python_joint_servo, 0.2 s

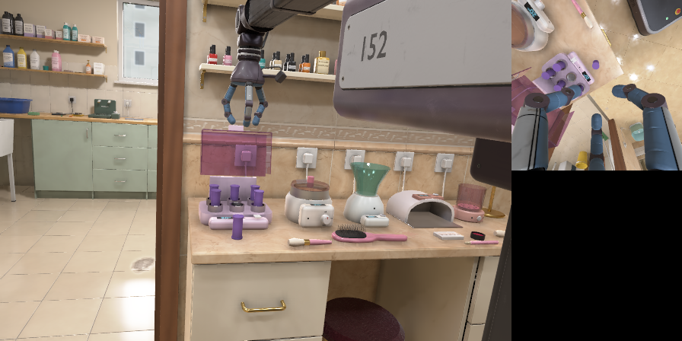R joints 87 178 178 0 -90 -114, 95 -794 331, 0 0 -100, 89 46 0, 54, tips 0 -35 147, 30 17 147, -30 17 147. Torso joints 938. Camera 262 137 387, -21 -96 -20, -98 20 7
arm.servo_j([1.515, 0.178, 0.178, 0.002, -1.572, -1.987])
arm.gripper.move(0.054)
arm.move_thumb(0.000, -0.035, 0.147)
arm.move_index(0.030, 0.017, 0.147)
arm.move_middle(-0.030, 0.017, 0.147)
torso.move(0.938)

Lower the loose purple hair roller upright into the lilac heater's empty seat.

arm.move_middle(-0.031, 0.017, 0.147)
torso.move(0.930)
